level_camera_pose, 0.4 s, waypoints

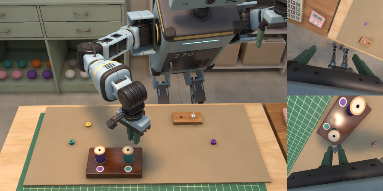R -37 861 738, 0 100 1, -78 -1 63, 16. L 473 636 1005, 0 100 0, -98 0 -19, 110. Base. Camera 996, 0 67 75, 100 0 0
R491715435500600501422499563016 L618659501500600500402500481110 B500500500

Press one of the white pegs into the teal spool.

R486716429499600501422499563008
